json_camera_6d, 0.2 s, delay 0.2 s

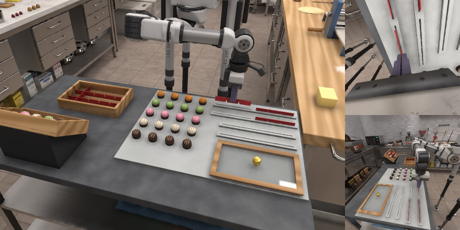R 228 -63 1018, -1 81 59, -28 57 -77, 1. Base. Camera 603, 0 -81 -59
{"arm": {"position": [0.228, -0.063, 1.018], "rotation": [0.959, 0.176, -0.222, -0.283, 0.565, -0.775], "gripper": 0.001}, "base": [0.000, 0.000, 0.000]}

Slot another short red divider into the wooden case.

{"arm": {"position": [0.136, -0.105, 1.001], "rotation": [0.860, 0.308, -0.406, -0.509, 0.505, -0.697], "gripper": 0.000}, "base": [0.000, 0.000, 0.000]}
